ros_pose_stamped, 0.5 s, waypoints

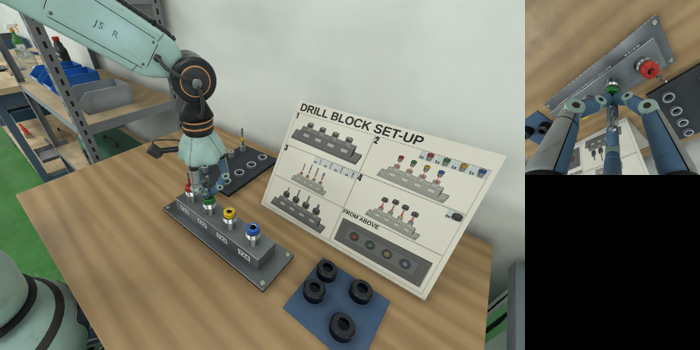R 358 -141 118, 0 0 -100, 91 40 0, 3, tips 0 -9 146, 8 4 147, -9 5 146. Base. Camera 107 -513 481, 62 51 -59, 65 -76 1
pose: {position: {x: 0.3576, y: -0.1412, z: 0.1180}, orientation: {x: -0.546, y: -0.838, z: 0.001, w: 0.003}}
gripper: {position: 0.0034}
thumb: {thumb_x: 0.0000, thumb_y: -0.0090, thumb_z: 0.1463}
index: {index_x: 0.0082, index_y: 0.0043, index_z: 0.1466}
middle: {middle_x: -0.0094, middle_y: 0.0055, middle_z: 0.1463}
base: {forward: 0.0000, left: 0.0000, turn_left: 0.000}

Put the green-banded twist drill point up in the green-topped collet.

pose: {position: {x: 0.3576, y: -0.1411, z: 0.1155}, orientation: {x: -0.546, y: -0.838, z: 0.001, w: 0.002}}
gripper: {position: 0.0204}
thumb: {thumb_x: 0.0000, thumb_y: -0.0197, thumb_z: 0.1468}
index: {index_x: 0.0177, index_y: 0.0099, index_z: 0.1470}
middle: {middle_x: -0.0178, middle_y: 0.0101, middle_z: 0.1466}
base: {forward: 0.0002, left: 0.0000, turn_left: 0.000}
